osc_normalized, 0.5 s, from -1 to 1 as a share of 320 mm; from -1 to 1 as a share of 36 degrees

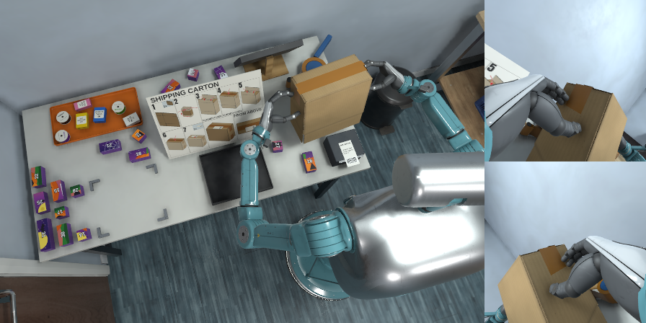R 540 -118 1071, -6 100 0, 97 6 23, 52, tips 15 13 124, 22 80 125, 4 80 125. L 514 157 1071, 7 -100 -1, -97 -7 -23, 53, tips 15 -12 125, 21 -80 125, 4 -80 126. Base. Camera 13 466 2226, 29 -7 -96, -26 -96 -1

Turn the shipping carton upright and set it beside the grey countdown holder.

[-0.012, 0.002, -0.002, -0.053, 0.574, 0.012, -0.07, 0.000, 0.000, 0.000, -0.003, 0.000, 0.000, 0.000, 0.000, 0.000, -0.009, -0.002, -0.002, -0.046, 0.581, 0.003, 0.23, 0.002, -0.004, 0.000, 0.000, 0.000, 0.000, 0.000, 0.000, 0.000, 0.000, 0.000, 0.000]
